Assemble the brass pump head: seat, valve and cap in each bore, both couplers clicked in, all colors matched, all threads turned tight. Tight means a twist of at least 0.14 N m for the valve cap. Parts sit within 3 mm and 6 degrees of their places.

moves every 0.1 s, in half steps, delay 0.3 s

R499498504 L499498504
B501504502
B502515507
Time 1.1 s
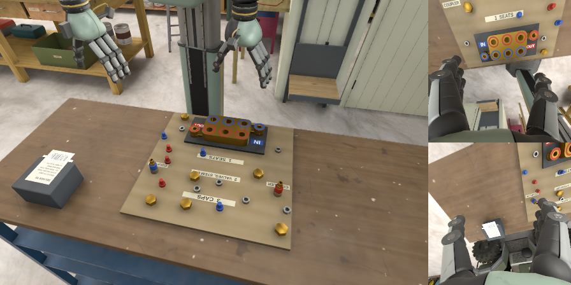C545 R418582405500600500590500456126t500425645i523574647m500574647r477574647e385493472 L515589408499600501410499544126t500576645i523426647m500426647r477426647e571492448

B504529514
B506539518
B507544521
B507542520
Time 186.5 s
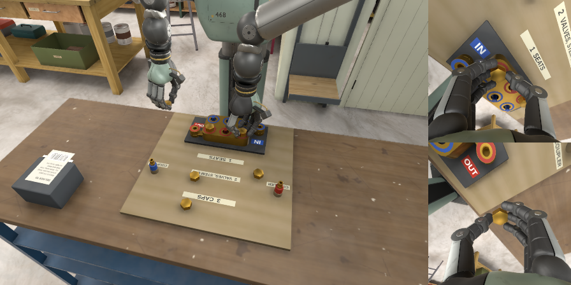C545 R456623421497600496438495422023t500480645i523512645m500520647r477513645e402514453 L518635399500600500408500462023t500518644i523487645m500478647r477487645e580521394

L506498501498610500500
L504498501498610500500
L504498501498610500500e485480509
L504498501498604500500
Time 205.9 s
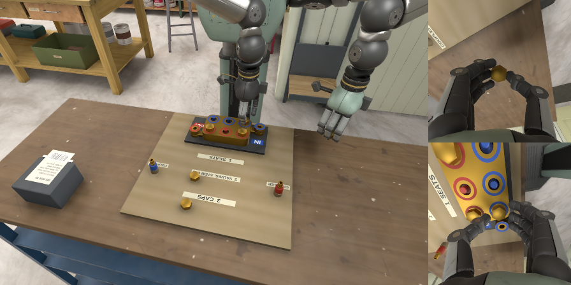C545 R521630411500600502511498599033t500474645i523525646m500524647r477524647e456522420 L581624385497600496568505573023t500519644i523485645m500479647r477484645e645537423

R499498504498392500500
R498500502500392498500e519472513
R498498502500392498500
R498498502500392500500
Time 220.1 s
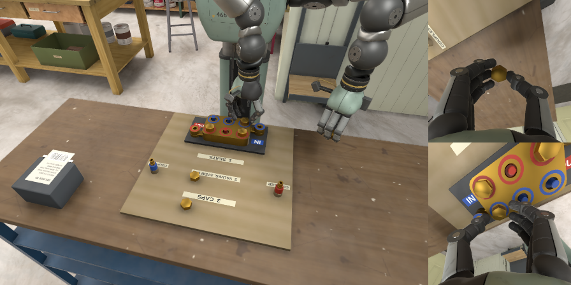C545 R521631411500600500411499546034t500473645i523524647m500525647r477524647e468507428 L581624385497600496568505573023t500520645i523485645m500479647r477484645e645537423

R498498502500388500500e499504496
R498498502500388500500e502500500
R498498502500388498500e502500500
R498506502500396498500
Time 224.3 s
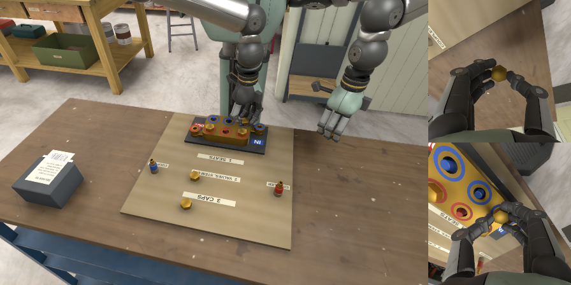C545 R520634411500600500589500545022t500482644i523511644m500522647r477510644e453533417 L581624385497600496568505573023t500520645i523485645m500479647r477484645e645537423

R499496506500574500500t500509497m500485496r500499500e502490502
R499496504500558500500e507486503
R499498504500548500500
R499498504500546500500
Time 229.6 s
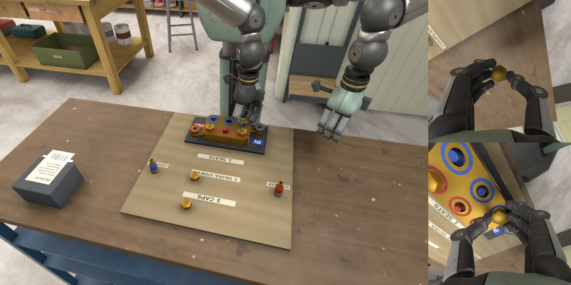C545 R521634411500600500566500576025t500478645i523518647m500520647r477518647e460519421 L581624385497600496568505573023t500520645i523485645m500479647r477484645e645537423

R496498503500528498500t500512496i500496499m500491498r500496499
R496498503500542500500t500512496m500490497r500497499
R498498502500546500500i500498499m500489497
R498498502498548500500i500498500r500498500
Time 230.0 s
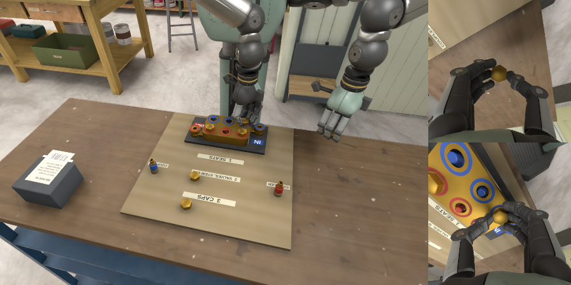C545 R520634411500600500572499569022t500481644i523513645m500521647r477512645e459520421 L581624384497600496568505573023t500520645i523485645m500479647r477484645e645537423

R498498502498548500500m500488496e500508498
R498498502500546500500m500487496
R498498502500546500500
R498498502500540500500
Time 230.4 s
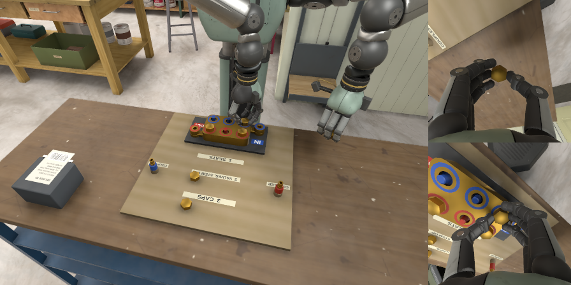C545 R520634411500600500592500539022t500482644i523511644m500522647r477510645e457523420 L581624385497600496568505573023t500520645i523485645m500479647r477484645e645537423

R498498502500528500500
R498498502500520500500
R498498502500516500500
R498498502500500500500
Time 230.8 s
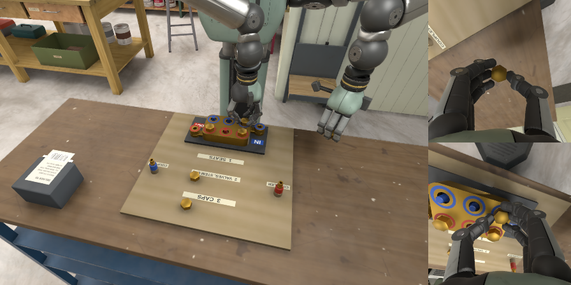C545 R520634411500600500599500513023t500482644i523510645m500523647r477510645e456525419 L581624385497600496568505573023t500520645i523485645m500479647r477484645e645537423

hold
hold
hold
hold
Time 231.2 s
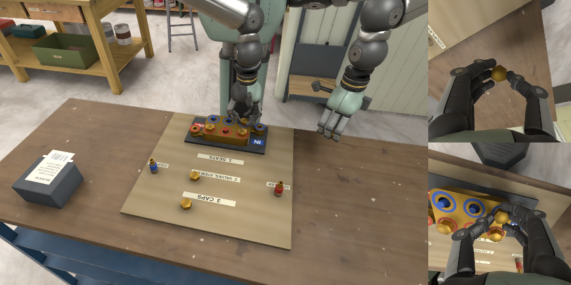C545 R520634411500600501599500510023t500482644i523510645m500523647r477510645e456526419 L581624385497600496568505573023t500520645i523485645m500479647r477484645e645537423

Rt500510497r500498499
R500498502t500505499m500493498r500499500
Rt500499500m500500501r500501500
R503498504i500501500m500501500
Rm500501500
Rt500500499i500502500m500501499r500502500
Rt500499499i500503500m500502499r500502500
Rt500497499i500505500m500504499r500505500
R498496502t500497499m500503500 L496496503
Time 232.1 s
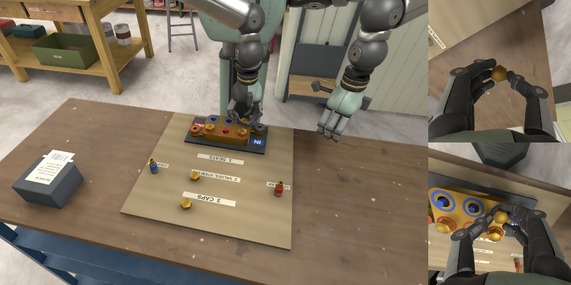C545 R520634411500600500600500510028t500479645i523511645m500524648r477511645e456526419 L581624384497600496568505573023t500520645i523485645m500479647r477484645e645537423

R496480499t500497499m500501500 L481488506
R490464492500502500500t500498500i500502500r500502500 L461482512
R473462465500506498500t500495501i500509501m500502500r500509501 L434480519
R455470437498510498500t500496501i500510502m500501500r500510501 L413484523
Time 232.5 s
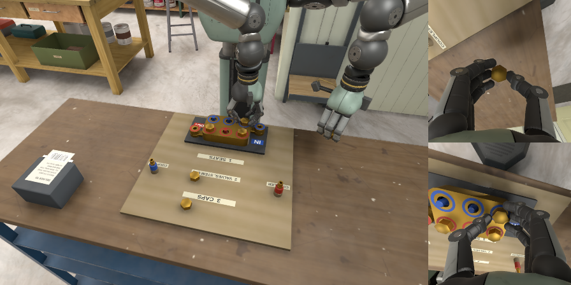C545 R520632411500600500600500510033t500476644i523516645m500527647r477516645e456525419 L580623385497600496568505573023t500520645i523485645m500479647r477484645e644536422

R448478420498512498500r500509501e469488508 L401488523e430464444
R447486417500512498500i500505501m500499500r500505501e477494507 L399492524e422466444
R446490413500512498500 L401494525e418472447
R447494415498512498500 L401496527e411478450
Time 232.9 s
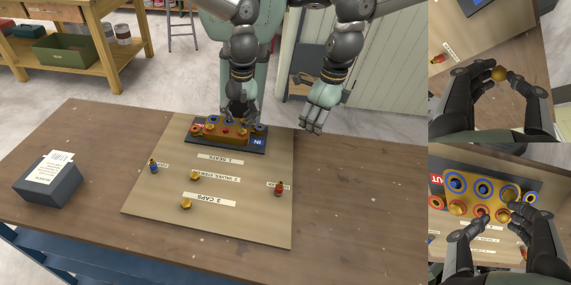C545 R513626399501600500600499503038t500473645i523524646m500528647r477524646e449521422 L563620389497600496568505573023t500520645i523485645m500479647r477484645e633530412

R445498417498512500500i500501500 L399498526500500502500e405482453
R446500419498512500500 L399502526e402488458
R447502415498512498500 L397504526
R447504417498512498500 L401506525
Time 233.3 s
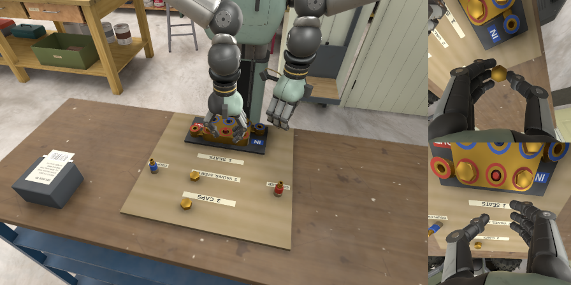C545 R501625380502600499600497494038t500472645i523526646m500527647r477526647e445522422 L542620394497600496568505573023t500520645i523485645m500479647r477484645e613524401

R447506417498512498500 L401508525
R448510418498512498500 L407514524e401506483
R448516418498512498500 L419522522e410512487
R452520422498512498500 L438530516e431520489
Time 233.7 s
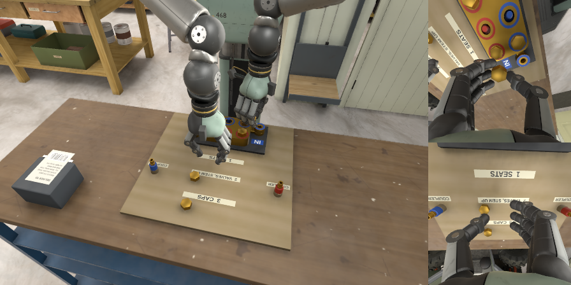C545 R489626361504600499599496485038t500472645i523527646m500527647r477526647e446527420 L520622399497600496568505573023t500520645i523485645m500479647r477484645e590523394

R458526431496510501500 L465532511
R467532447496508501500e544568483 L491530504
R482532469e534564487 L500518502
R494528491e523550493
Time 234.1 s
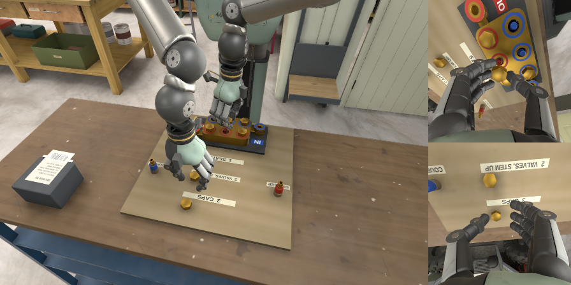C545 R479631344505600497597495477038t500472645i523527646m500527647r477526647e454536416 L506628402497600496568505573023t500520645i523485645m500479647r477484645e574527392

R498516500e516528497 L503498504
hold
L500498502
hold
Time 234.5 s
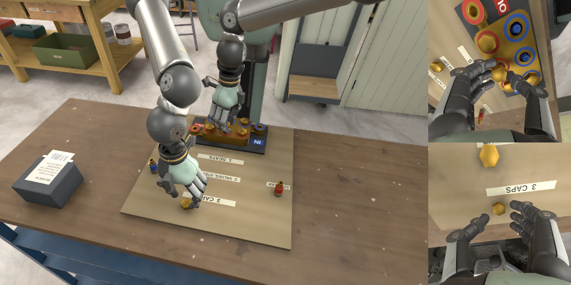C545 R476637339505600497597495475038t500472645i523527646m500527647r477526647e458545415 L506631402497600496568505573023t500520645i523485645m500479647r477484645e574528391

R499498504500502500500
hold
R501498506500500500500
hold
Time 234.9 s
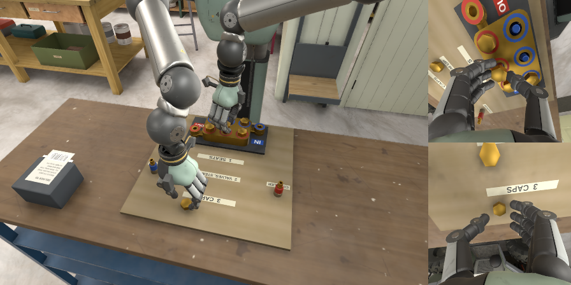C545 R476637339504600496597495474038t500472645i523527646m500527647r477526647e458545415 L506631402497600496568505573023t500520645i523485645m500479647r477484645e574528391

hold
hold
R499498506
hold
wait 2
